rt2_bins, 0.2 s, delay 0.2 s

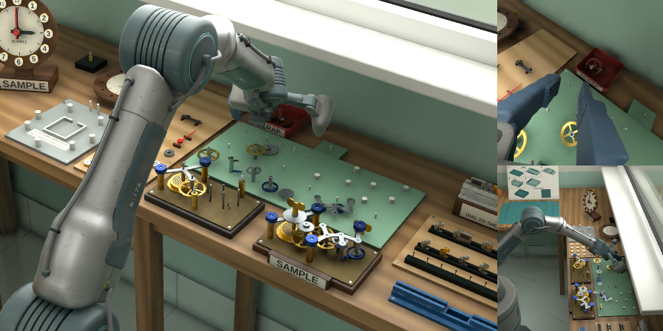R 796 -32 58, 67 22 -70, 20 -97 -11, 34. Base. Camera -617 -439 934, 79 24 -56, 32 -95 5

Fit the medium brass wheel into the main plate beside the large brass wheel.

0 103 139 121 132 177 128 159 128 128 128
